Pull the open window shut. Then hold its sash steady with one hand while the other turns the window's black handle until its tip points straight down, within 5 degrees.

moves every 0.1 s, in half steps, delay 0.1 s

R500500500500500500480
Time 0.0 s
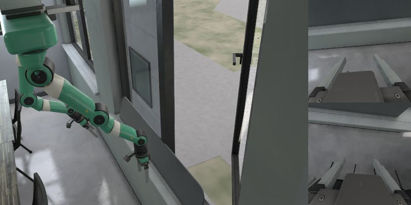C531 R474780536500600500545500410080e432675527 L395779634543588521545500411080e323690598

R512496504498496496500
R530488507496492488500
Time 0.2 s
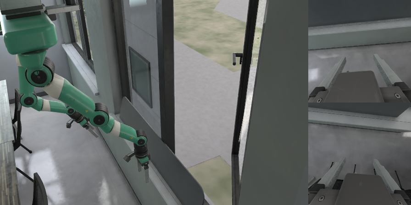C531 R474780536500600500545500411073e432675527 L395779634543588521545500411080e323690598

R556476515494486478500
R574466521493480470500
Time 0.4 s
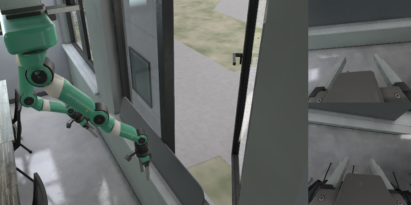C531 R477779537504600499547497412060e432675528 L395779634543588521545500411080e323690598

R585454526491476466500
R589446532491474464500
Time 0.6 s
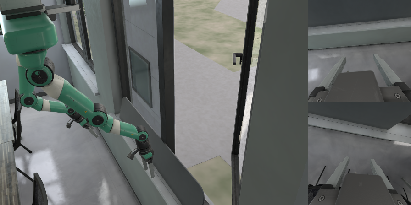C531 R484775539514599497552490415060e430677529 L395779634543588521545500411080e323690598

R585440536491474462500
R585434540491474462500
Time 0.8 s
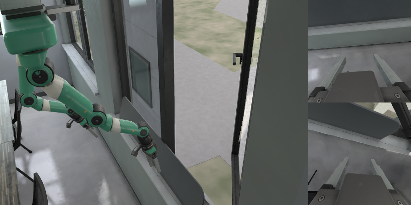C531 R492770542525597496557482420060e428678530 L395779634543588521545500411080e323690598

R579426542491476462500
R575420544491476462500
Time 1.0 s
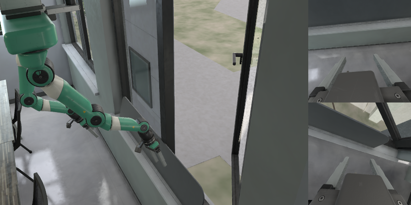C531 R499764545536593495561473426060e426679531 L395779634543588521545500411080e323690598

R569414547491476462500
R567410549491476462500
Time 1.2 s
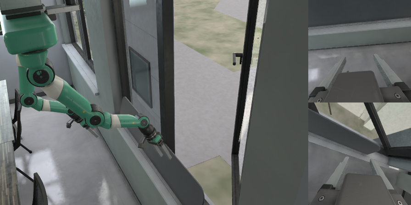C531 R506757549547588496563464431060e425680532 L395779634543588521545500411080e323690598

R561404551491476462500
R557400551491476462500
